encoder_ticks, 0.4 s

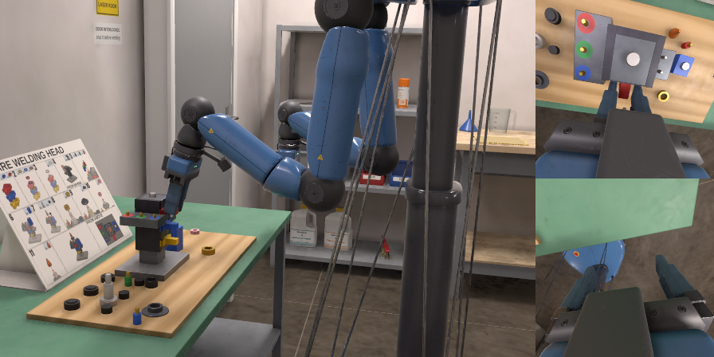R joints 27 -17 129 0 -112 -27, 292 -325 970, 0 0 -100, 0 -100 0, 94. L joints -8 -1 123 -2 -107 7, 452 173 1023, 26 0 -97, 1 -100 0, 25. Torso joints 801. Base. Camera -88 1485 1395, 23 -95 -21, -97 -24 3
2358,1855,3517,2049,774,1737,94,1958,2033,3451,2021,830,2133,25,801,0,0,2048

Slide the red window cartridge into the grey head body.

2358,1855,3517,2048,774,1738,94,1956,2025,3467,2020,821,2135,25,801,0,0,2048
